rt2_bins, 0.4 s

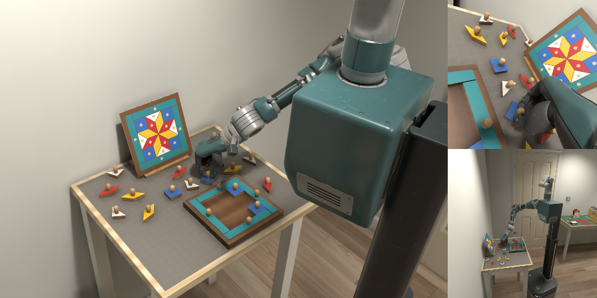R 483 -159 30, 0 0 -100, 92 39 0, 3, tips 15 33 125, 16 58 126, 6 44 74, -10 40 66, -21 39 59. Camera -163 673 923, 46 -65 -61, -80 -60 3

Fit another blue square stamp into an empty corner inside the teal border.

0 128 127 148 128 128 128 255 128 131 127 128 126 127 128 128 125 128 128 124 129 128 125
